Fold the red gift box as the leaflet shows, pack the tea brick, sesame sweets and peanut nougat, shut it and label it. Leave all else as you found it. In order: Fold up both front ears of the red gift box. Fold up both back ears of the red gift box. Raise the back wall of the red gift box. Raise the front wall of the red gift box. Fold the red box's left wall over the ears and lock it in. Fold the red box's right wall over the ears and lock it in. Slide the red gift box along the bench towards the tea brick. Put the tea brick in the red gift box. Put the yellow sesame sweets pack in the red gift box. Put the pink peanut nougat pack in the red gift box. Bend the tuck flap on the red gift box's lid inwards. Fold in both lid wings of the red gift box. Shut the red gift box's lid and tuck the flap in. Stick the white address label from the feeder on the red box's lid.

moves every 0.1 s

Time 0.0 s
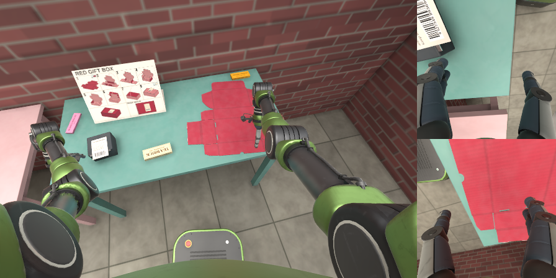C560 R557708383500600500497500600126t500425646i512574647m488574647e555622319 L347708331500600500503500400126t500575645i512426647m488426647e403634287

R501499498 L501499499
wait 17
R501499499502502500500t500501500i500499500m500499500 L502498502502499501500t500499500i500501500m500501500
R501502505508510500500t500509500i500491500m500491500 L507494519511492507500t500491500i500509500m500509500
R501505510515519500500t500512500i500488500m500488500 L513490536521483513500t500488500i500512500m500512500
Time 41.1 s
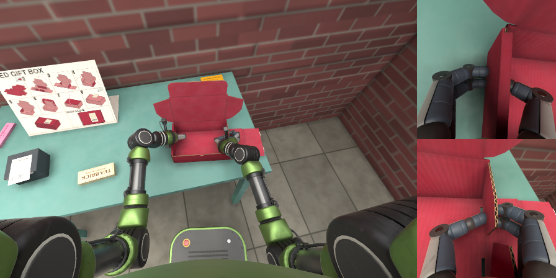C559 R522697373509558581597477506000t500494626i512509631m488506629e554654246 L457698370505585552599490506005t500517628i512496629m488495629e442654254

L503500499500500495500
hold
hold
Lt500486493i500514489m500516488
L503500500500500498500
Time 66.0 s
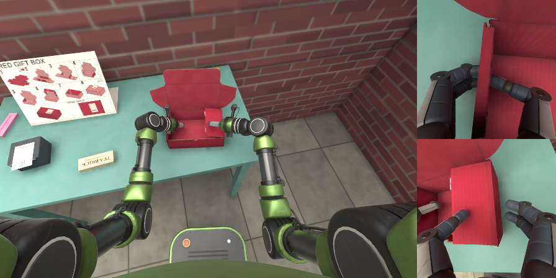C559 R513679374475580555596528504064t500459641i512540642m488540642e552654260 L451699388486584552599512507002t500511622i512492632m488493631e442651271

hold
R497508505500500498500
R496516510500500495500
R496521514501501491500
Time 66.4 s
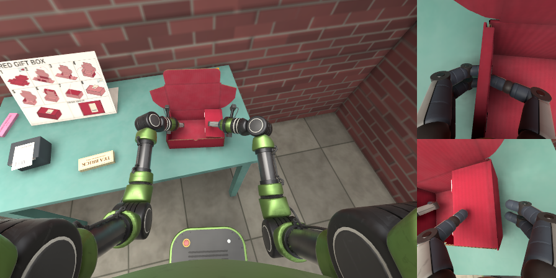C559 R512681376476580555597526505065t500458641i512540642m488540642e551654261 L451699388486584552599512507002t500511622i512492632m488493631e442651271

R498521515501501488500t500504494i500496494m500496494
R499517514500500488500t500505493i500496493m500496493
R500513512499500491500t500505493i500496493m500496493
R501511511498500494500t500506493i500496493m500496493
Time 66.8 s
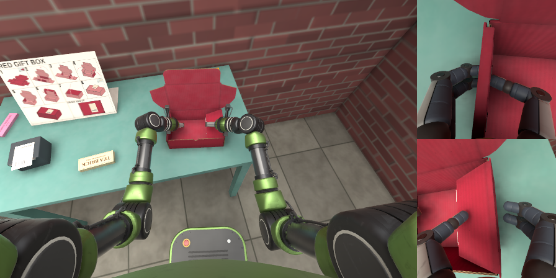C559 R512688381487583555599513504058t500461635i512535636m488535636e550653266 L451699388486584552599512507002t500511622i512492632m488493631e442651271

R502510510498500496500t500501502i500495495m500495495
R502511510499500495500t500500503i500495496m500495496
R501511510499500495500i500495499m500496499
R501512509499500493500i500495500m500495500
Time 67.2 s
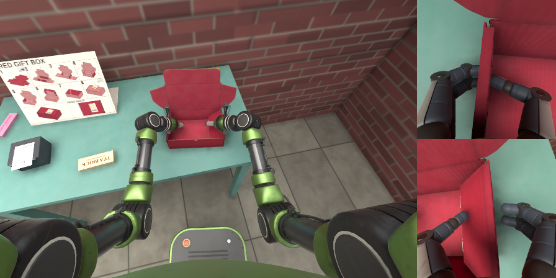C559 R513691384491584553600508504052t500461636i512530631m488530631e549652270 L451699388486584552599512507002t500511622i512492632m488493631e442651271

R501512509500500492500i500495500m500495500
R502513509500500491500i500495500m500495500
R502514509500500491500i500495500m500495500
R501514509500500491500i500495500m500495500
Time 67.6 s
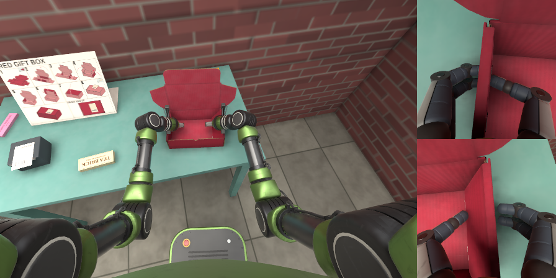C559 R513696388499585553600498504047t500461637i512524631m488525631e548651274 L451699388486584552599512507002t500511622i512492632m488493631e442651271

R501512508501500491500i500495500m500495500
R502507505501500493500i500495500m500495500
R503501502i500495500m500495500
R504499501500500497500i500495500m500495500
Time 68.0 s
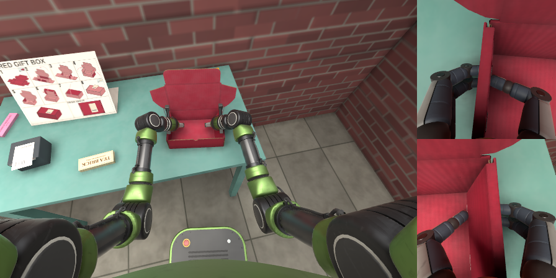C559 R514698390506584553599490505042t500460636i512519631m488519631e547650276 L451699388486584552599512507002t500512622i512492632m488493631e442651271

R504498501i500495500m500495500
R504498500i500495500m500495500
R504499500i500495500m500495500
R505499500499501500500t500502500i500495500m500495500
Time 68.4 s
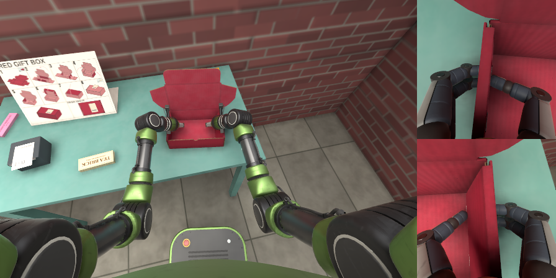C559 R515698390508584553599488505037t500460637i512513631m488513631e547650276 L451699388486584552599512507002t500511622i512492632m488493631e442651271

R505499500499501501500i500495500m500495500
R505500500i500495500m500495500
R504500500499500502500i500495500m500495500
R503500500499500505500i500498500m500497500
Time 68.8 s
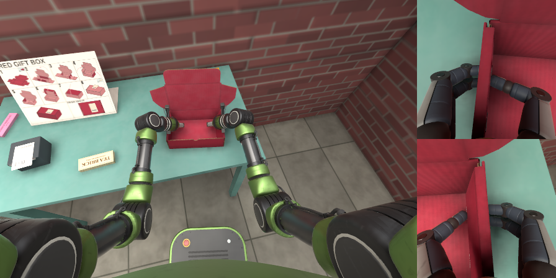C559 R516698390507585552599490504031t500459637i512508631m488508631e547650277 L451699388486584552599512507002t500511622i512492632m488493631e442651271

R502499500499500509500t500509499i500497498m500497498
R502500499500500512500t500519495i500493495m500494495
R502500499500500514500t500528490i500489492m500489492
R502500500500500514500t500527489i500489492m500489492
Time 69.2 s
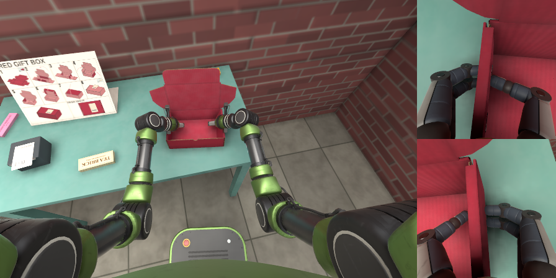C559 R517698390496586551600502504023t500465636i512504628m488505628e549650276 L451699388486584552599512507002t500511622i512492632m488493631e442651271

R502499500499500514500t500525488i500489493m500489493
R500499499499500514500t500518490i500490495m500489495
R499499499500500514500t500515487i500485495m500484495
R499498500500500510500m500483494
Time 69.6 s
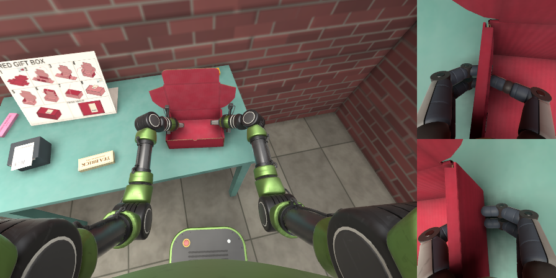C559 R517699390484585550598517504006t500479630i512501628m488503628e550650276 L451699387486584552599512507002t500511622i512492632m488493631e442651271

Rt500514489i500484492m500482491
Rt500514490i500485490m500481489
Ri500485489
hold
R498498499501499503500
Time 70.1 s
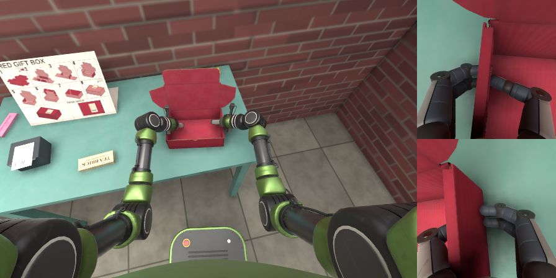C559 R517699390482585550598519503006t500477630i512499629m488502630e551650276 L451699387486584552599512507002t500511622i512492632m488493631e442651270

R497498499501499497500t500514491i500485488m500482487
R497498498502499490500
R497499498502499484500
R496500498501499481500
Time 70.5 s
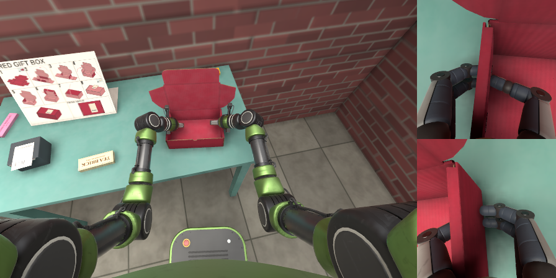C559 R517699390491586551600508504005t500477629i512498629m488499629e549650276 L451699387486584552599512507002t500511622i512492632m488493631e442651271

R496500499501499480500
R497500499501499481500t500513494i500485488
R497503499501499486500
R497506499i500484486m500485487
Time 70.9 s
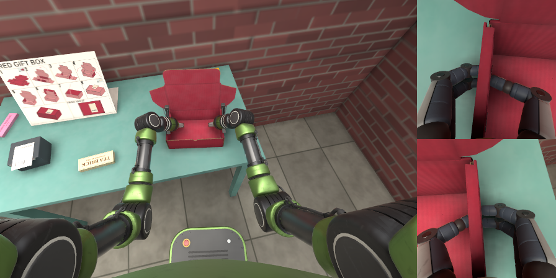C559 R517699390508585552599488504004t500477628i512499629m488498629e547650277 L451699388486584552599512507002t500511622i512492632m488493631e442651271

R498509499
R498512499
R498515498t500516489i500487491m500489492
R497517498
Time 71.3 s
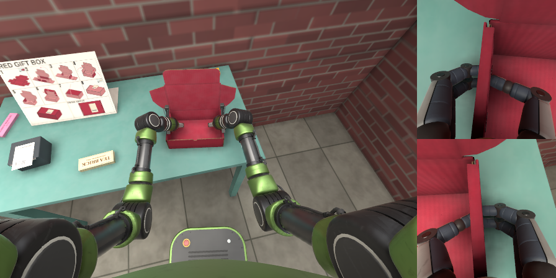C559 R517699391510585552599485504004t500477628i512499628m488498628e547650278 L451699388486584552599512507002t500511622i512492632m488493631e442651272

R498518498
hold
hold
hold
R498520498
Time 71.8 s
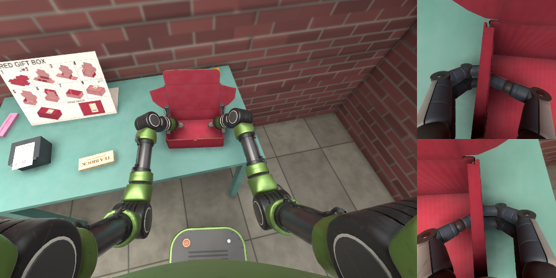C559 R517700391510585552599486505004t500478626i512500629m488498628e547649279 L451699389486584552599512507002t500511622i512492632m488493631e442651273

R498522498
R498523498
hold
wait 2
R499516498501500498500 L502503499
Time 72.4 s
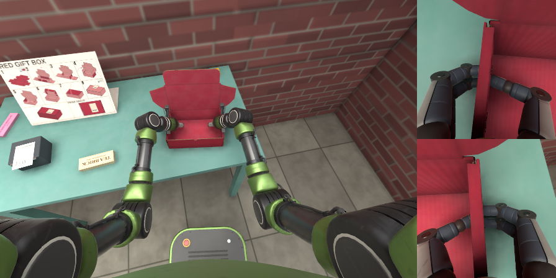C559 R517700392509585551599487505004t500479626i512500629m488499628e546649280 L451699389486584553599512507002t500511622i512492632m488493632e442651273

R500510498 L501502499
R500504499500500499500 L501500499500500500500
R498499499 L498499499
R486498498501499500500 L486499495501499500500
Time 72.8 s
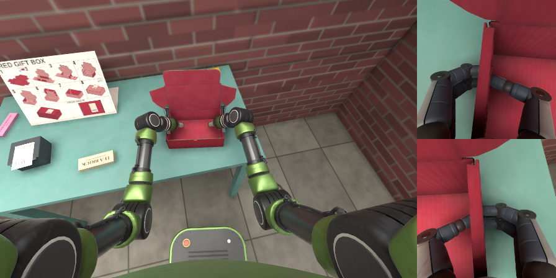C559 R517699391509586551599487505004t500479626i512500629m488499628e547649279 L451699388486584552599512507002t500512622i512492632m488493631e442651271

R472498495502498499500 L473499491501498500500
R462499493501497499500 L463499487500497500500
R458499492501497499500 L459499486t500490495i500514492m500513493
R457499493501497500500 L459500486500498499500t500490494i500514491m500514492
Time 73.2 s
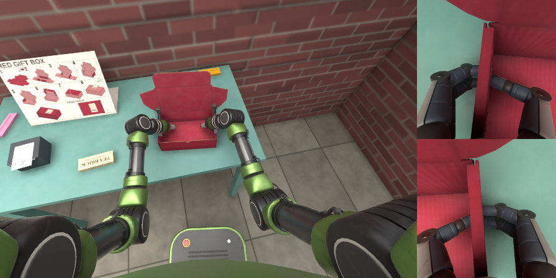C560 R506699389508586551599487507004t500478626i512499629m488498629e544649278 L440698384484584552599513510002t500512623i512492632m488493632e440652267

R458499493501497500500 L460500487500497499500t500489493i500515490
R459500493501496500500 L460500487500497500500m500514491
R459500493 L460500487500497500500
R459499493501497500500 L460500487500497500500
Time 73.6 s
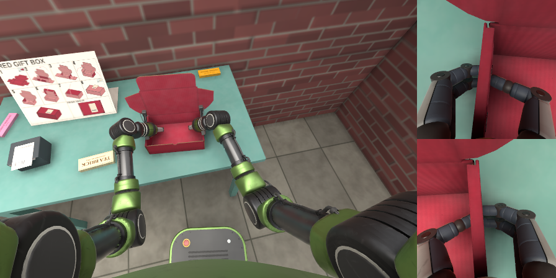C560 R494699387506586551599487510004t500478627i512499629m488498629e539648280 L427699380483584552598512513002t500512623i512492632m488493632e438652264

R458499493501497500500 L460500487500497500500
R458500493501496500500 L460500487500497500500
R461500494t500512494i500490494m500491494 L463499488t500492495i500512493m500511494
R471499494501498502500t500504498i500496498m500497498 L475499491500499499500t500497498i500504498m500504498
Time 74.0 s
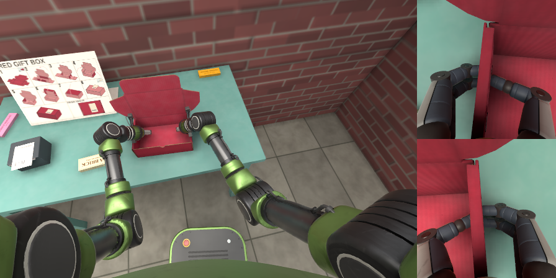C559 R477699385505586552598486514004t500478627i512499629m488498629e534646283 L412699375481584551598512517002t500512623i512492632m488493632e436652263

R483499495502499503500t500499500i500501500m500501500 L488499495500501498500t500501500i500499500m500499500
R491499496502499504500t500498500i500502500m500502500 L498500497500502498500t500502500i500498500m500498500
R495498496502500504500t500497500i500503500m500503500 L503500498500502497500t500503500i500498499m500498499
R497497497501500504500t500496500i500503499m500503499 L504498499500502497500t500504500i500497499m500497499
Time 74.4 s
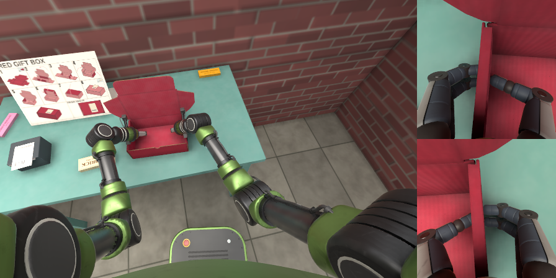C559 R473699384501585553598489515009t500476627i512502631m488501630e533646282 L408699374483584551598510516007t500513623i512488633m488490633e435652263

R498496497501500504500t500487509i500518499m500518499 L503497499500501497500t500515504i500485498m500485498
R499495498500500503500t500483518i500534499m500534500 L503495499500501497500t500520514i500478498m500475498
R501495498500500503500t500488514m500533500 L503494499501500498500t500516510i500477498m500476498
Rt500493505i500518501m500519501 Lt500510505i500488500m500487500
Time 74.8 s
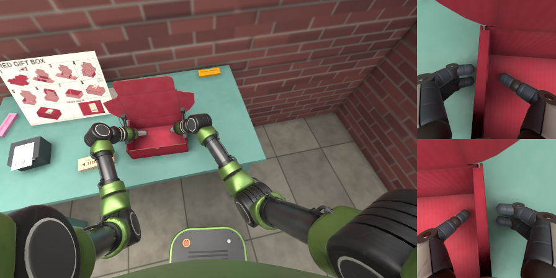C560 R471697383497585553599494515052t500460642i512529631m488529631e534646281 L409697374487585552599506514045t500532633i512469631m488469631e434652264

R502498499t500501496i500504501m500505501 Lt500502498i500497501m500498501
Rt500503493 Li500502501
Rt500505491i500498501m500498501 Lt500500498
Rt500505493
